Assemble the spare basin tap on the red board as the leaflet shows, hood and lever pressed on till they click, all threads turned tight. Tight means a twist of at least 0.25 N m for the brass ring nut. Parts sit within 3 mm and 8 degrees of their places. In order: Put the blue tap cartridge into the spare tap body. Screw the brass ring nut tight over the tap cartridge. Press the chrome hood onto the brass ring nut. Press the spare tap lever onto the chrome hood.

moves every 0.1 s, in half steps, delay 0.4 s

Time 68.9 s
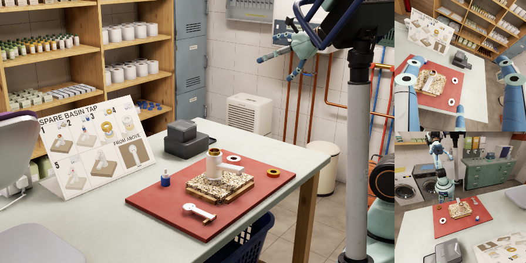C522 R562569595435551557570509571142t500418647i571541647m429541647e674553512

hold
B501502500
B502507500
B504514500
B506520500
B507525500
B508530500
B509533500
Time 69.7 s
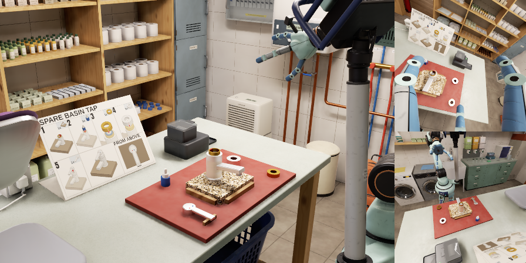C522 R561569595435550557569509571142t500418647i571541647m429541647e673553512

B510534500
B510533500
B509532500
B508529500
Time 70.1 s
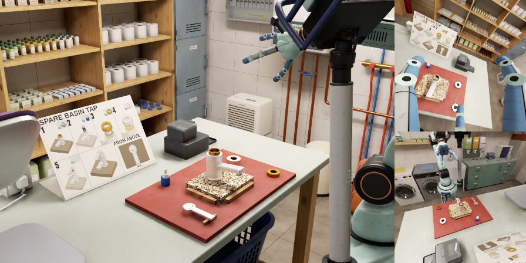C522 R549569592435550557569509571142t500418647i571541647m429541647e662553509

B507523500
B505518500
B503512500
hold
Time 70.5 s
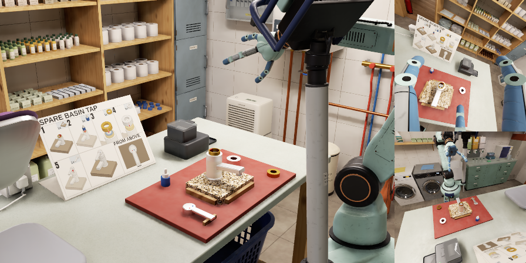C522 R534569589435551557570509571142t500418647i571541647m429541647e647553506

hold
hold
hold
hold
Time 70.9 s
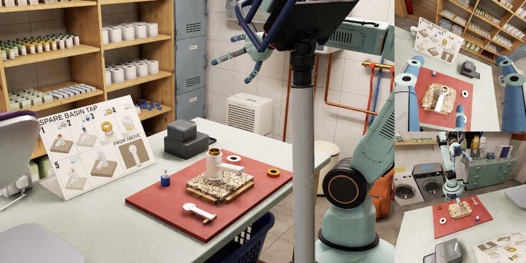C522 R526569587435551557570509571142t500418647i571541647m429541647e639553504

hold
hold
R486520503499498497500t500504500i496498500m504498500
R468542507497496493500t500512500i490494500m510494500
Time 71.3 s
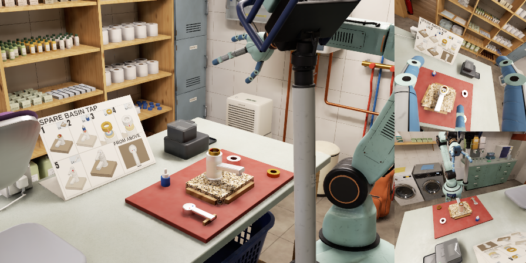C522 R527569587435551557570509571142t500418647i571541647m429541647e639553504

R453558509495496492500i490494500m510494500
R446566512495496492500t500510499i491495499m509495499
R446568512496496491500t500506500i491495500m509495500
R445570509496494491500t500505500i490495500m510495500
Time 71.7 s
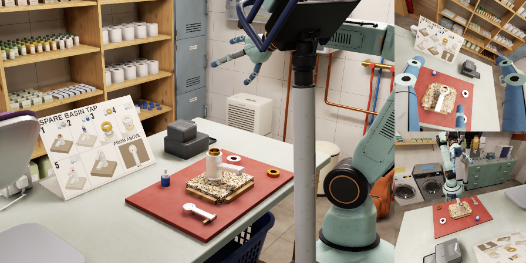C522 R525572587435552556569508572142t500421647i568539647m432539647e638553505

R443572510496494491500t500505500i490494500m510494500
R444570511496494491500t500507500i490494500m510494500
R444572511494494490500t500508500i490494500m510494500
R446570512494494490500t500508500i490494500m510494500
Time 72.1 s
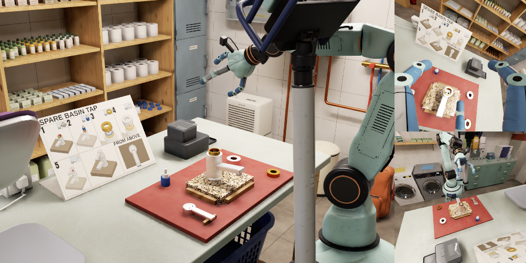C522 R515585589437557553568507573117t500433647i557533647m443533647e629549512

R447572510496494491500t500508500i490494500m510494500
R447574510495494492500t500508500i490494500m510494500
R448574509495496492500t500509500i489494500m511494500
R450572510494494490500t500511500i489494500m511494500
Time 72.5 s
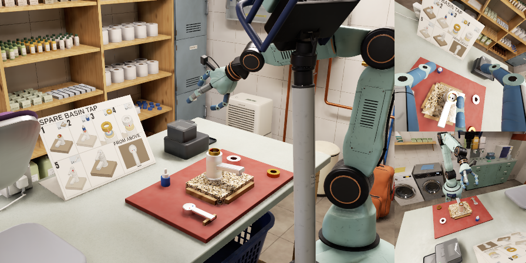C522 R501603592440565547564504576090t500442647i544525647m456525647e616547521

R454570510492490481500t500512500i489494500m511494500
R456568511488486474500t500512500i495497500m505497500
R456568511483482466500t500512500i496497500m504497500
R459564510480478460500t500512500
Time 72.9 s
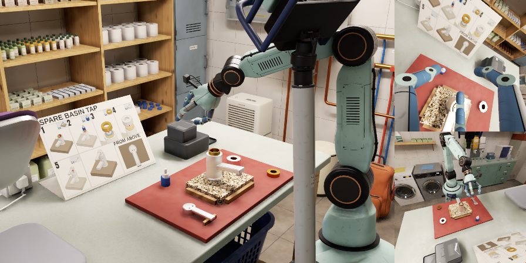C522 R489620594443571542562502579064t500452647i532518647m468518647e601547529

R459564510478476454500t500507497i488493495m512493495
R459566510478476454500t500504500i499500500m501500500
R459570510478476454500t500507497i491495496m509495496
R462570510479478457500t500515495i485492492m515492492
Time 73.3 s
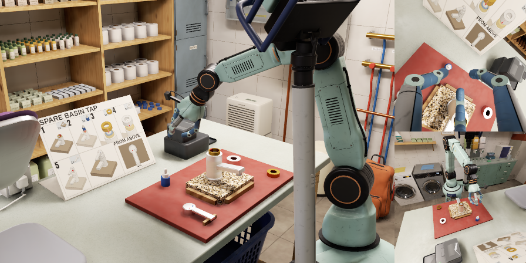C522 R480635596457586528552498585043t500467647i524514647m476514647e583552539

R470566508483482466500t500500501i504502501m496502501
R481554505490488478500i509505504m491505504
R492534502494494490500
R498514499
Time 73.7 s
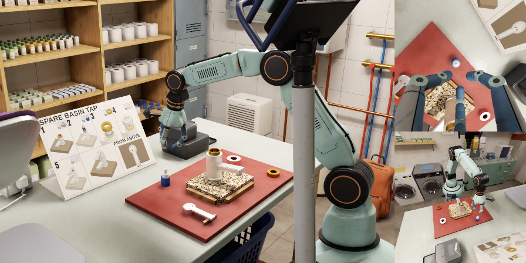C522 R472650597486599507534498594025t500476645i517510644m483510644e559566551

R502504501
hold
hold
R500500500
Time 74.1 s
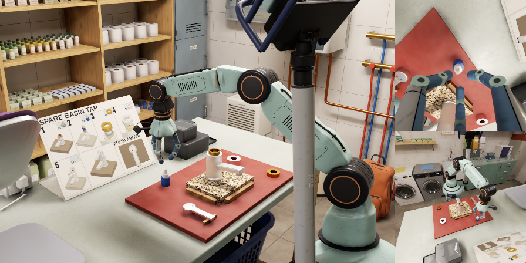C522 R469660598500600500527500596032t500475646i520512646m480512646e544582558

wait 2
R503514495t500502499i497498499m503498499
R508530491t500506498i492496497m508496497
R507538492t500502499i497498499m503498499
R502538497t500505499i494497498m506497498
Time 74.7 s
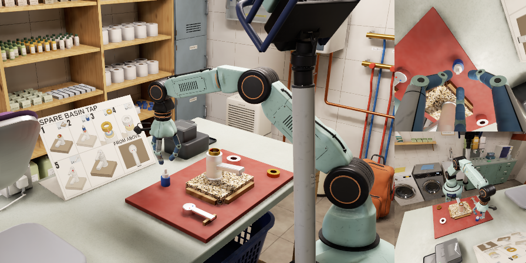C522 R469661598500600500527501596035t500474647i522513647m478513647e544582558

R500540500t500499501i500500501m500500501
R500536500t500503500i496498499m504498499
R500524500t500497501i504502502m496502502
R500514500t500503501i499499502m501499502
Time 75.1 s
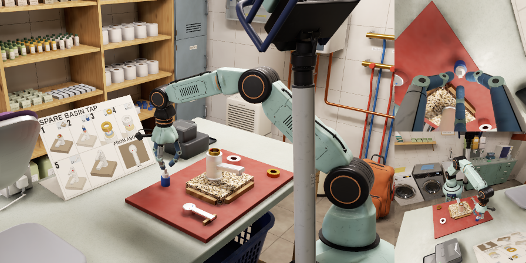C522 R470667597500600500527500596025t500478645i517510645m483510645e545581558

R500508500i499499502m501499502
R500506500i497498500m503498500
R500504500t500501500i498499499m502499499
Rt500504497i493496496m507496496
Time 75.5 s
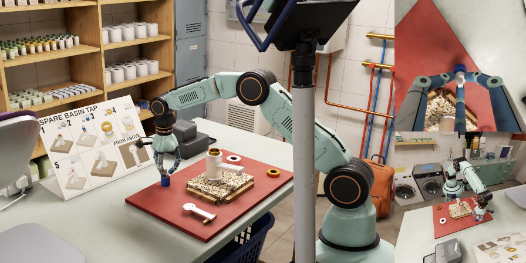C522 R470674597500600500527501596024t500479646i517510645m483510645e543583558

Rt500508496i489494494m512494494
Rt500510495i487493493m513493493
R500496500501496498500
R500478500501482498500
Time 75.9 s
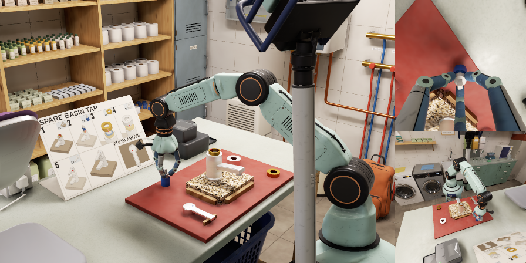C522 R470675597499600500527500596021t500481647i516509647m484509647e543584559

R502456501500464500500
R513434501500444500500
R525420501500428500500
R539416500498422499500
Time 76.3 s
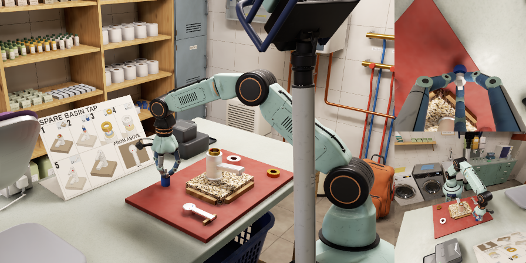C522 R470674597500600500524500597018t500482645i515508646m485508646e543584559

R550420502499422497500
R554420504498420499500
R555424502498420499500
R560432501499420497500
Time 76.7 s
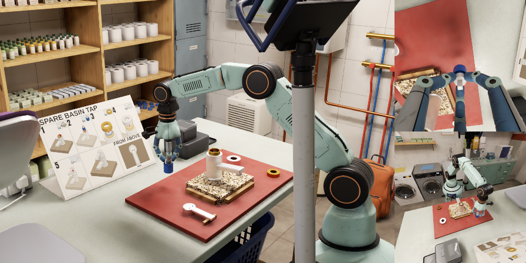C522 R474659597500600501479499598018t500482645i515508646m485508646e548578557

R563440503499420497500
R570454504498422499500
R577464504498420499500
R582476503499422497500
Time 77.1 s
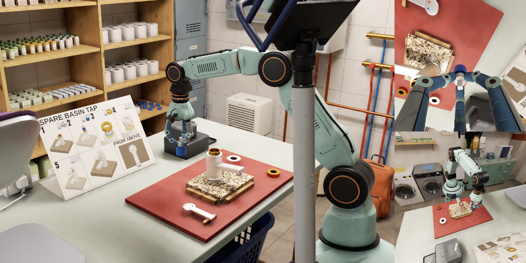C522 R486642598500600501427499568018t500482645i515508646m485508646e558568553

R582486503499424497500
R562506502498444499500
R538522502498466499500
R517524503501484498500
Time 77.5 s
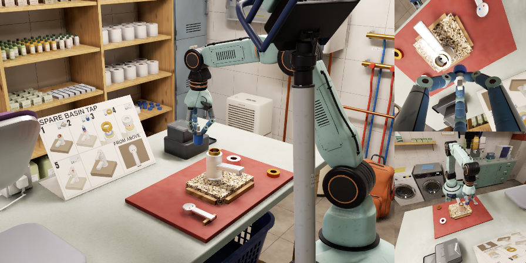C522 R502633598500600500401499515018t500482645i515508646m485508646e571559549

R503518502501496498500
R500512500
R500510500
R500508500
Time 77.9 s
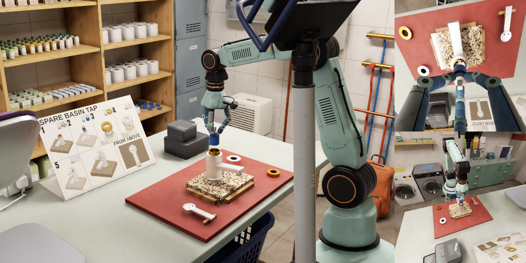C522 R514635599500600500402500478018t500482645i515508646m485508646e580554545

R500504500
hold
hold
hold
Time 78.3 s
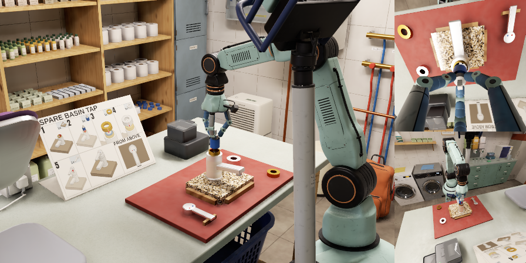C522 R514638599500600500403500478018t500482645i515508646m485508646e580555546

R498504499
R497508501
R497510501
R500510500
R501510498
R500510500
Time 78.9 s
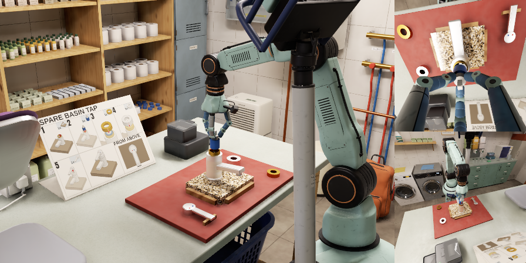C522 R514638599500600500402500478018t500482645i515508646m485508646e579555546

R500510500
R500510500
R500508500
R500508500
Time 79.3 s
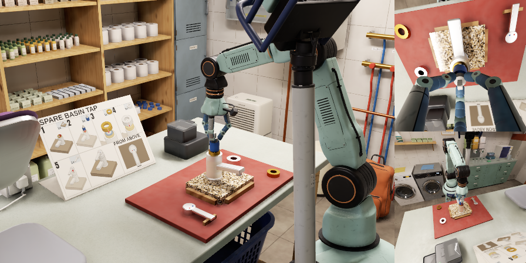C522 R514641599500600500402500478018t500482645i515508646m485508646e579555546

R500510500
R500510500
R500510500
R500510500500498500500
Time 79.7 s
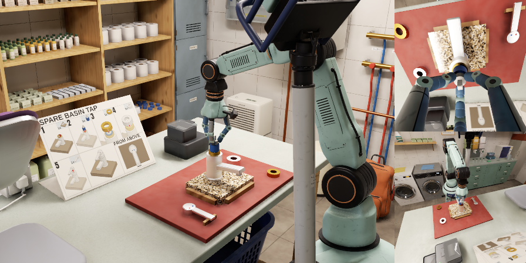C522 R513643599500600500402500478018t500482645i515508646m485508646e578555547

R500510500
R500510500
R500510500
R500510500
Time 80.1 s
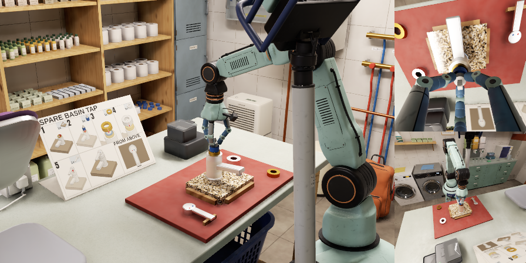C522 R513645599500600500402500478018t500482645i515508646m485508646e578556547

R500510500
R500510500
R500510500
R500512500
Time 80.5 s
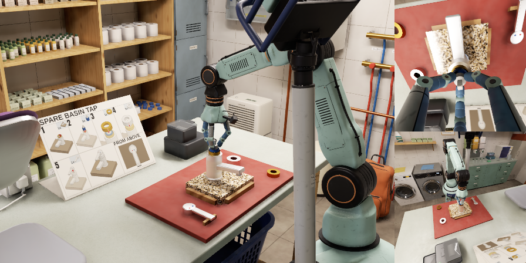C522 R513647599500600500403500477018t500482645i515508646m485508646e578556548

R500500500
hold
hold
R500500500
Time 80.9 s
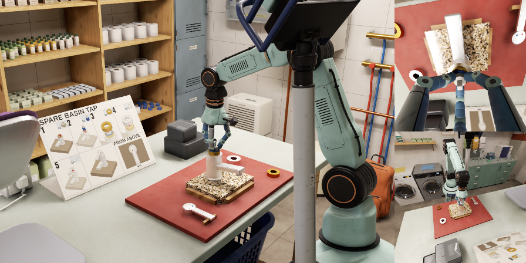C522 R514649599500600501403500477018t500482645i515508645m485508646e577556548

hold
hold
R500498500t500505498i493497497m507496497
R500496500t500501500i499500500m501500500
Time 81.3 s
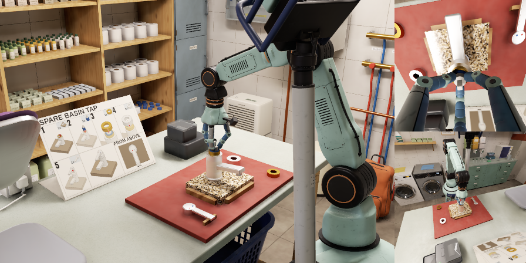C522 R514649599500600500403500477018t500482645i515508646m485508646e577556548

R500496500t500498500i502501500m498501500
R500492500t500496500i503502500m497502500
R500472500500490500500t500490500i509505500m492505500
R506452501500478500500t500482500i517510500m483510500
R533448511499464502500i515509500m485509500
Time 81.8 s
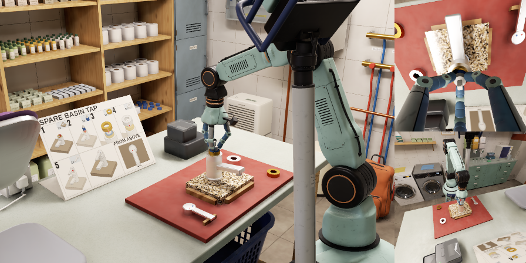C522 R514648599500600500403500477019t500482646i515509646m485509646e577556548

R566460523497454501500t500490500i510506500m490506500
R588484529498452499500
R595508531500452500500
R598524531501452498500
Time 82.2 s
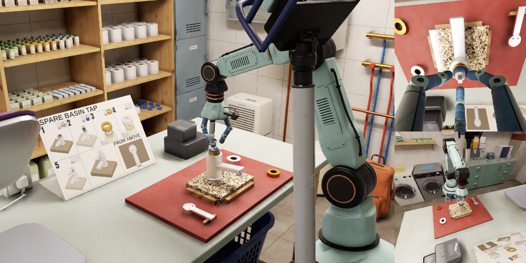C522 R514644599500600500404500472032t500475646i521512646m480512646e579555546

R598534531501452498500
R592546529500452500500
R588556529501450498500
R582566526501452498500
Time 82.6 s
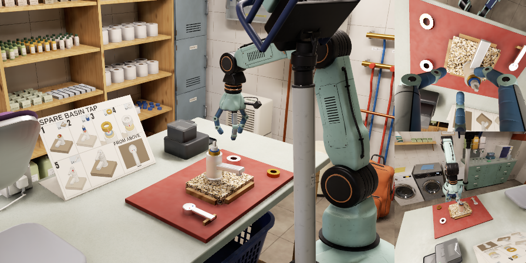C522 R531638605499600500422499438060t500462646i533519646m467519646e588552543

R576572525499454497500
R572576524501454498500
R567576524501456498500
R547570514501470498500
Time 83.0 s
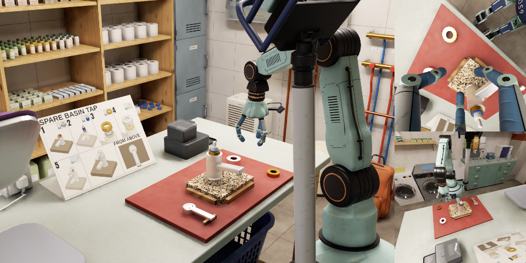C522 R552648612499600500450500413061t500462646i533519646m467519646e592551542

R525564508500484500500
R510540503
R502518501503498499500
hold
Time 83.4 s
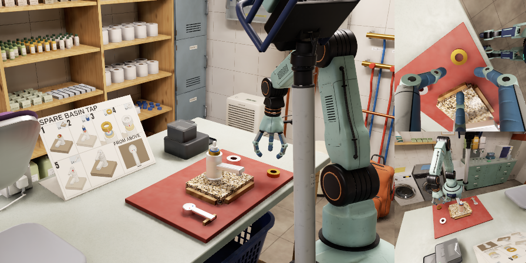C522 R568664617500600500482500402061t500462646i533519646m467519646e592553549

hold
R500500500
hold
hold
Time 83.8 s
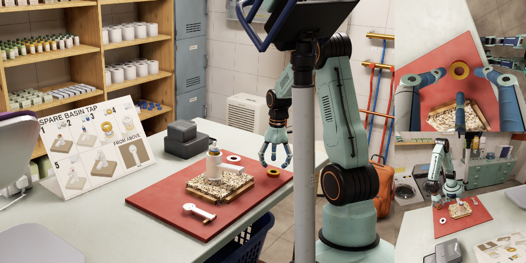C522 R572674619500600500489500401061t500462646i533519646m467519646e591555555

R502520501t500501500i497499500m503498500
R502538504t500508498i489494497m511494497
R502538504t500503500i496498499m504497499
R501530503t500510498i488493497m512493497
R502522501500500500500t500497502i505503502m495503502
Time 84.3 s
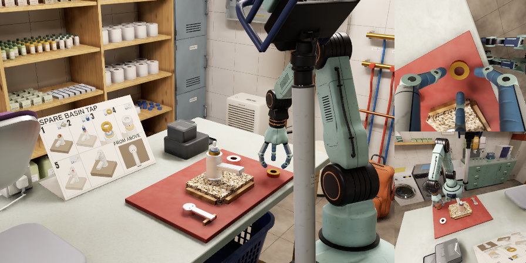C522 R572674619500600501489501401061t500462646i533519646m467519646e591555554

R500514500t500502501i499499502m501500502
R502510501t500502501i504502502m496502502
R502508501m499501501
R500504500t500505499i493496498m508495498
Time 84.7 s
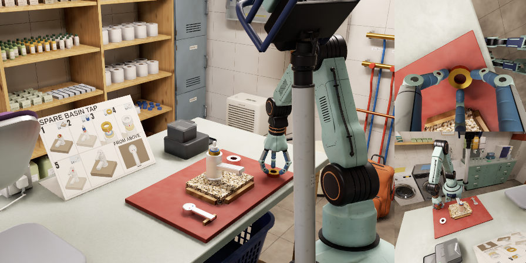C522 R572682619500600500489500401042t500469645i524514644m475514644e590558559

Rt500516493i477486489m525486488
Rt500528486i464479477m538478476
Rt500531483i461478473m540477471
R500496500t500531484i462480474m539477473
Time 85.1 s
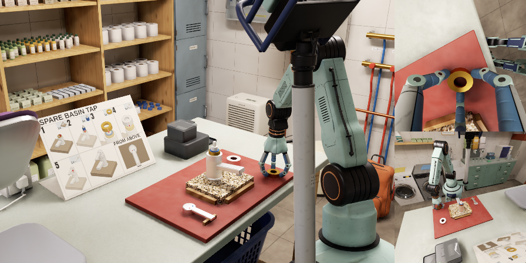C522 R572684619500600500489500401048t500469646i528516646m471517647e589559561

R500474500500494500500
R497448498500488500500
R479424492500482500500m538476472
R462412486500476500500
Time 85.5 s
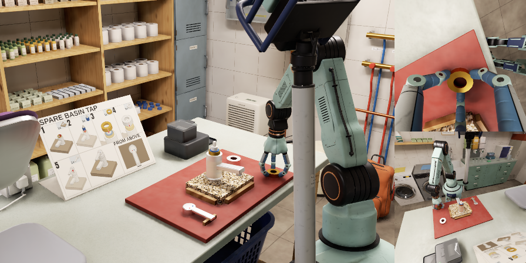C522 R572684619500600500489500401042t500471645i525514645m475516646e589559561

R447412483500474500500
R440418480497474501500
R433418479497474501500
R432422478500474500500
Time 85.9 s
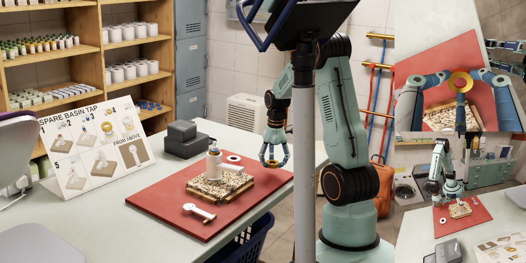C522 R569671618500600500500500400042t500471645i525514645m475516646e591555555

R426428476500474500500
R419436475499474502500
R414448472497474501500
R409458469497472501500
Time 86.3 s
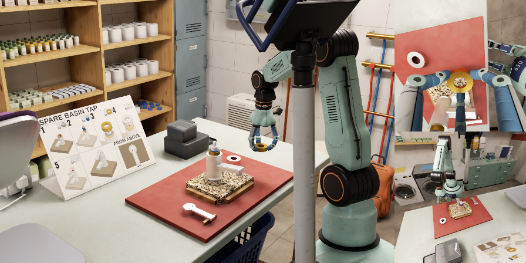C522 R556653613500600500520500402042t500471645i525514645m474516646e592552545

R403470468499472502500i462481474m538476472
R402482469499474502500
R410500472499476502500
R427518475499482502500
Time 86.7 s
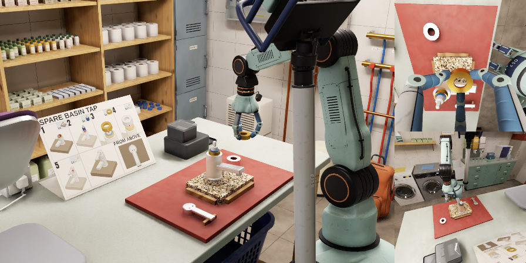C522 R538640607500600500539500408042t500471645i525514645m474516646e590551542

R455534485499490502500
R484542495
R500536500
R502518501
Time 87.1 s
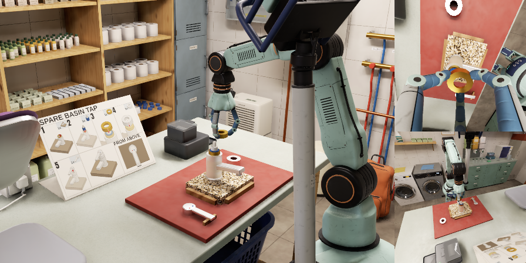C522 R517637600500600500556500417042t500471645i524515645m474515646e583553545

R500508500
R500504500
hold
hold
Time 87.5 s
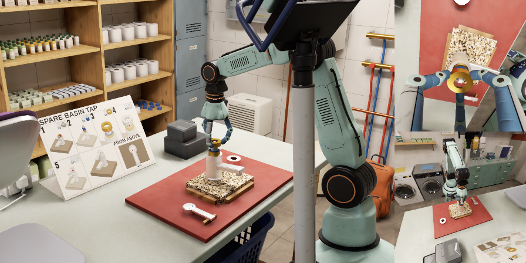C522 R514645599500600500558500419042t500471645i524515645m474515646e578555547

hold
R502504501
R503512502
R503516502500506500500
R502516501500516500500
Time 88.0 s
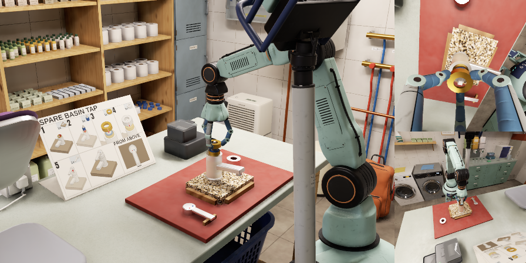C522 R514646599500600500558500419042t500471645i524515645m474515646e578556547

R500512500500534500500
R498508499500558500500
R500506500501580498500
R500506500501594498500
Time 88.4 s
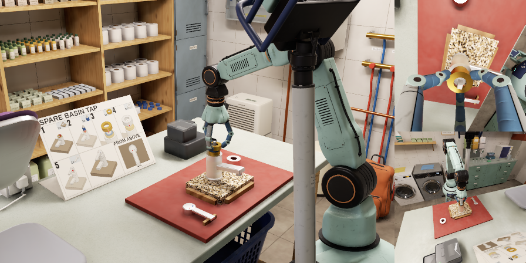C522 R514648600500600500555500417042t500471645i524515645m474515646e578556548

R500506500502600501500t500529485i463480475
R500506500502604501500
R499506502500604500500
R499508502500604500500
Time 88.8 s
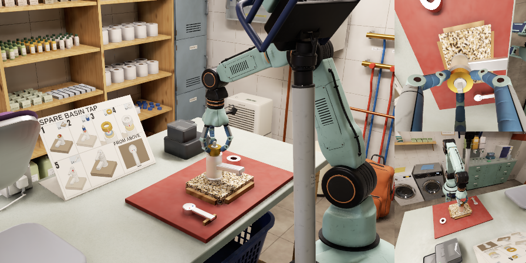C522 R514650599500600500510500400042t500471645i524515645m474515646e577556548

R501506503500604500500
R501506503501606498500
R501506503499604497500
R501506503500602500500
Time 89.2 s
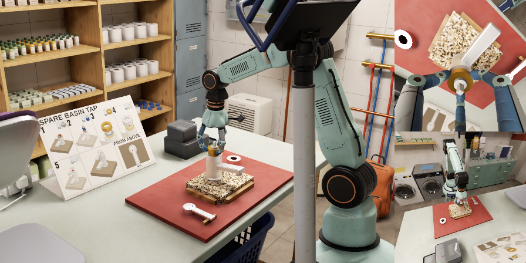C522 R514651599499600500436499423042t500472645i524515645m474516646e577556548

R501506503500604500500
R501506503500604500500
R501506503500604500500
R502506504500604500500i462481476m539475472
